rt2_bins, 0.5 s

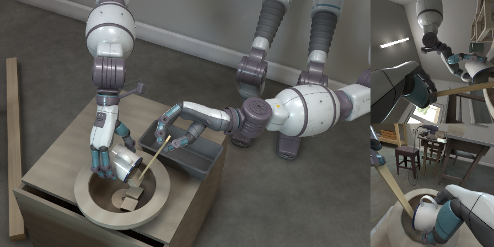R 726 -367 486, -2 35 -94, 97 -21 -10, 74, tips 22 10 153, 30 106 155, 6 104 155. L 744 -231 634, 88 -40 -25, 20 80 -57, 0, tips 20 -47 153, 30 -66 154, 5 -70 155. Camera 1464 14 1483, -68 -18 -71, -31 95 5

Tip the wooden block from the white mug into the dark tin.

0 126 120 136 184 117 125 127 128 128 128 128 128 128 128 128 128 122 99 159 163 121 124 255 128 128 128 128 128 128 128 128 128
